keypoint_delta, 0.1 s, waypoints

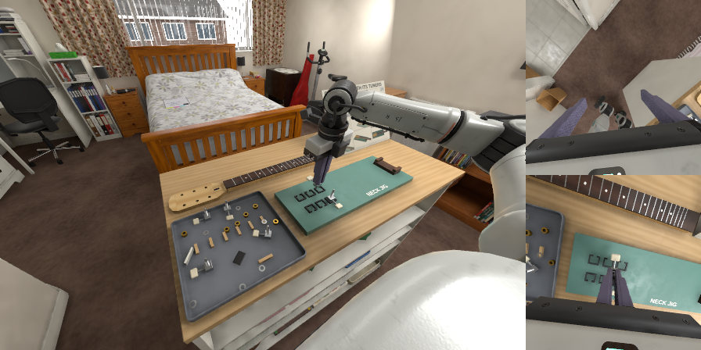R 179 373 449, 4 99 11, 83 -9 55, 6. L -470 265 51, 0 100 0, 17 0 99, 128. Base. Camera 466, 0 62 78, 100 0 0

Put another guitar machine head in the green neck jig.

R519511518504500510496501501 L501500499499499501497500502 B500500500
